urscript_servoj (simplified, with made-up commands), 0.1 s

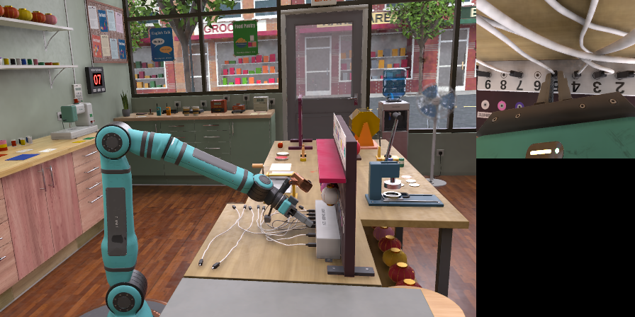R joints -18 -3 120 114 -21 -117, 744 149 45, 82 -7 -56, -6 98 -21, 10. Camera 836 -1277 611, -23 95 -22, 97 23 -4
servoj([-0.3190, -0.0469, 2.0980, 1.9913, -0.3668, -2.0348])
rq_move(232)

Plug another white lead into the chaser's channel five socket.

servoj([-0.3185, -0.0485, 2.1022, 1.9698, -0.3632, -2.0151])
rq_move(255)
